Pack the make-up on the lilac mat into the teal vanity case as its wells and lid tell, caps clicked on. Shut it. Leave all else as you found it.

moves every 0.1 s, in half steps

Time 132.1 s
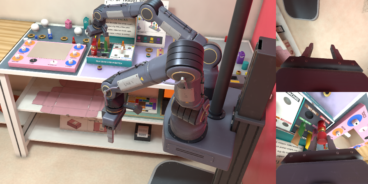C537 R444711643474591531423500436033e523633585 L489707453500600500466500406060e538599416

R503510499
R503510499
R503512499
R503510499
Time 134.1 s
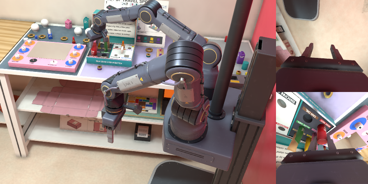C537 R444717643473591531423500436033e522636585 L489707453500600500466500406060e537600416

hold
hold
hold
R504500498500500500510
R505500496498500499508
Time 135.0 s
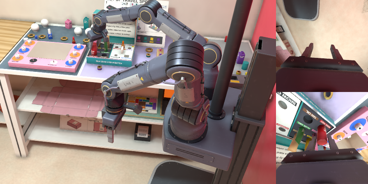C537 R444718643474591531423500436041e522636585 L489707453500600500466500406060e538599416

R502468501501500498500
R502448501
R504434501
R537440505498504499500
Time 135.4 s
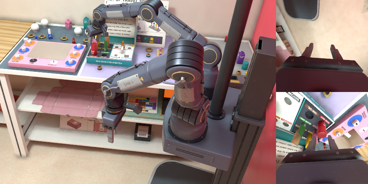C537 R444708643474591531423501436041e524632585 L489707453500600500466500406060e538599416

R588466512497508498500
R628486517497512498500
R639496517497514498500
R641498518495514497500
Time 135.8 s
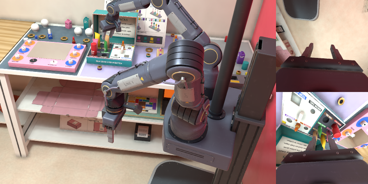C537 R467704646478592531419500442041e536616584 L489707453500600500466500406060e538599416

R643498519495514497500
R641500518496514495500
R644500518496514495500
R642498517495514497500
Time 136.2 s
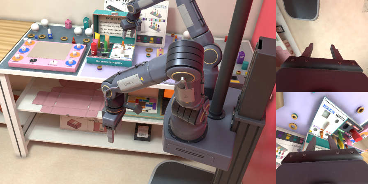C537 R497704650483594530413501450041e552604586 L489707453500600500466500406060e538599416

R639498517495514497500
R641498518495514497500
R639498517495514497500
R641498518497514498500
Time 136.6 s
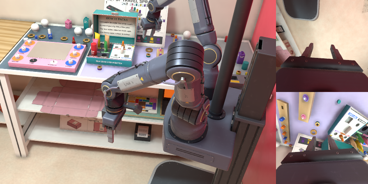C537 R527703654488595529409500459041e569597588 L489707453500600500466500406060e538599416

R638500519497514498500
R641500518495516497500
R641500518495514497500
R639504517495514497500
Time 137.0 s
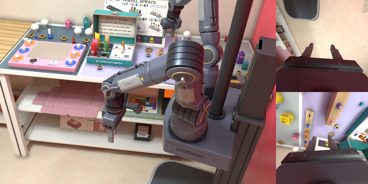C537 R557703658492596527405501469041e583594588 L489707453500600500466500406060e538599416

R638506516496514499500
R638510516496514499500
R640512516495514497500
R638514516495514497500
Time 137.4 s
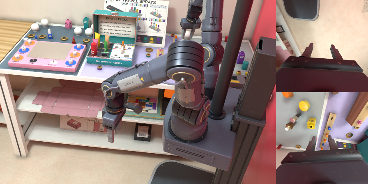C537 R586706661496597524402501479041e590595590 L489707453500600500466500406060e537599416

R638516516496514499500
R632516517496512499500
R628516517497512498500
R596520510497510498500
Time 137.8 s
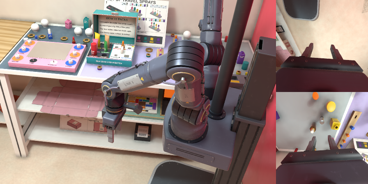C537 R615709665498598521401500489041e593600599 L489707453500600500466500406060e538599416

R556524506
R527520503
R509510501
hold
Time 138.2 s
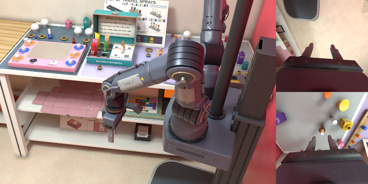C537 R622713666499598520400501491041e594604604 L489707453500600500466500406060e538599416

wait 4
R499498497
hold
R499498497
hold
hold
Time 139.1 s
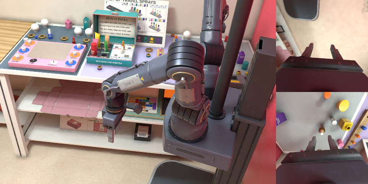C537 R622713666499598520400501491041e594603604 L489707453500600500466500406060e538599416

R500516500502502501500
R500534500501502503500
R502552501
R501558503
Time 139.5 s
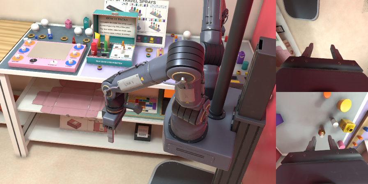C537 R622720666498598520400500492041e594607608 L489707453500600500466500406060e538599416

R502554501
R502544501503500499500
R500534500
R501528498
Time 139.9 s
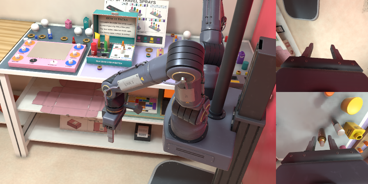C537 R622730667498598521400500492041e595612613 L489707453500600500466500406060e538599416

R500514500
hold
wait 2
R501498498500500500493
hold
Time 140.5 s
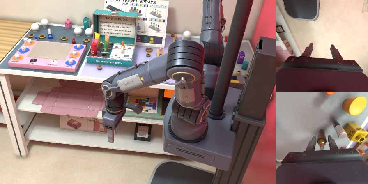C537 R622732667498598521400500492041e596613614 L489707453500600500466500406060e538599416

hold
hold
R501500498500500500493
hold
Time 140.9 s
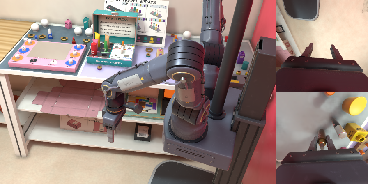C537 R622732667499598521400500492030e596613614 L489707453500600500466500406060e538599416

R501500498500500500493
hold
R501496498500500500493
R498480499
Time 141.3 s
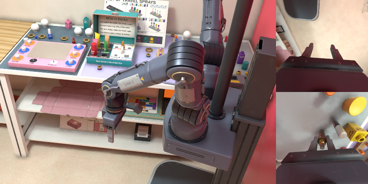C537 R622732667498598521400500492029e596613614 L489707453500600500466500406060e538599416

R494460498
R480434494
R459410493
R443396489
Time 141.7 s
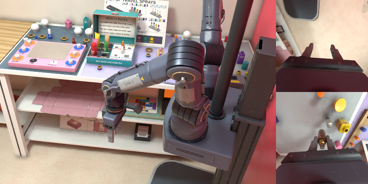C537 R616716666499598521400500492029e593605606 L489707453500600500466500406060e538599416

R431394488
R413406486499498502500
R397428482
R380458479500498500500
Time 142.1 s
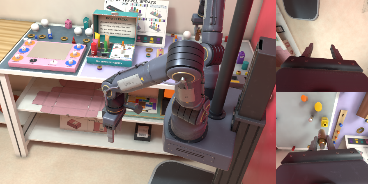C537 R596698663498598521400500491029e593595590 L489707453500600500466500406060e537599416

R373480479500498500500
R370494479
R370498479499498502500e465500499
R367500477
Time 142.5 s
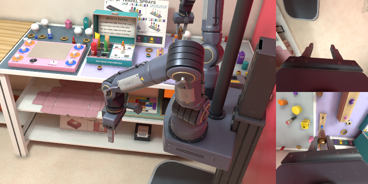C537 R568697659498598521401500489029e589593586 L489707453500600500466500406060e538599416

R370498479500498500500
R370498479
R370498479501498503500
R373498479501496503500
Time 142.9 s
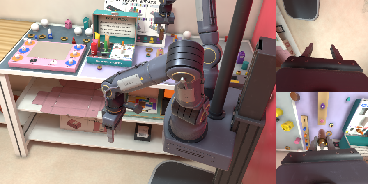C537 R540697654497598521401500488029e577595587 L489707453500600500466500406060e538599416

R368500478
R371504478500498500500
R373508479500498500500
R371516478
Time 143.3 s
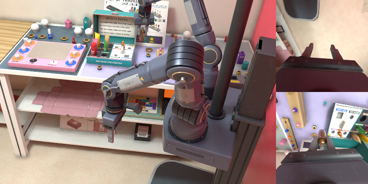C537 R512699650498598520401501486029e560600587 L489707453500600500466500406060e538599416

R374524480502498501500
R374532480501496503500
R377536479
R379542480500498500500
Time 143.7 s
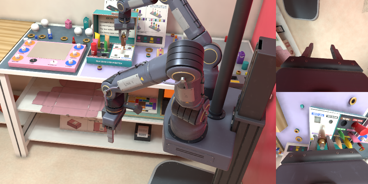C537 R485706646497598520401500485029e541612587 L489707453500600500466500406060e538599416

R383542481500498500500
R388542481
R404538485501498503500
R436536492
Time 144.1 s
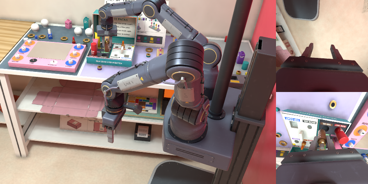C537 R462715642497598520401500483029e526630587 L489707453500600500466500406060e538599416

R469530496
R490518501
hold
hold
hold
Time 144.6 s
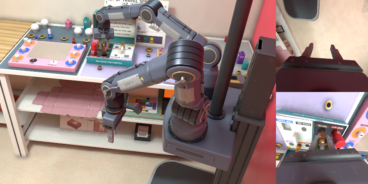C537 R460719642496598520401500483029e523636588 L489707453500600500466500406060e538599416

R503498499
hold
R504498501
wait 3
R503500499
R503504499501498498500
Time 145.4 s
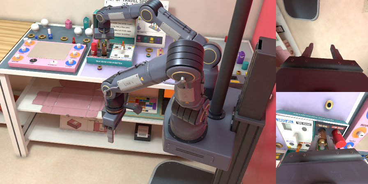C537 R460719642496598520401500483029e523636588 L489707453500600500466500406060e538599416

R503508499
R501510498
R503510499
R503510499
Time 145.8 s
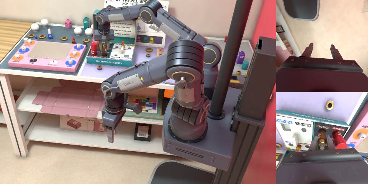C537 R460721642497598521402501482029e523637588 L489707453500600500466500406060e538599416

R503510499
R503512499
R502510501
R502510501
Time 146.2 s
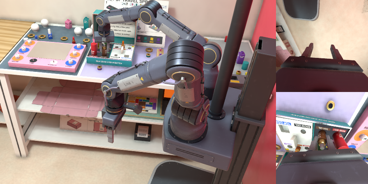C537 R460724642497598521402501482029e522638588 L489707453500600500466500406060e538599416

R503508499
R503508499
R503510499
R502510501
